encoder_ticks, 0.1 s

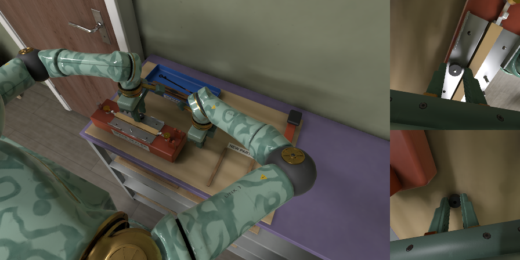R joints 98 38 -108 103 -120 87 -48, 470 -173 27, -1 0 -100, 100 -1 -1, 20. L joints 82 19 -77 103 121 -125 -138, 439 44 93, -1 0 -100, -99 -14 1, 30. Torso joints 315. Base. Camera 101 -322 739, 48 22 -85, 44 -90 1
3159,2479,822,3222,688,3034,1496,20,2978,2269,1172,3216,3423,622,480,30,315,0,0,2048

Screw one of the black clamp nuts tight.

3159,2479,822,3222,688,3035,1496,0,2982,2269,1168,3215,3423,628,500,30,315,0,0,2048
